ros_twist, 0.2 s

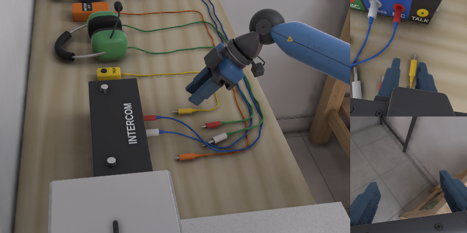R 468 -7 127, 61 43 -67, 76 -54 35, 94. L 387 668 71, 4 65 -76, 100 -7 0, 28. Base. Camera -429 942 772, 71 -20 -67, -23 -97 4

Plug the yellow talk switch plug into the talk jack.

right_twist: {linear: {x: 0.000, y: 0.000, z: 0.000}, angular: {x: 0.00, y: 0.00, z: 0.00}}
right_gripper: {position: 0.094}
left_twist: {linear: {x: 0.041, y: -0.114, z: -0.008}, angular: {x: 0.00, y: 0.00, z: 0.00}}
left_gripper: {position: 0.028}
cmd_vel: {linear: {x: 0.000, y: 0.000}, angular: {z: 0.00}}
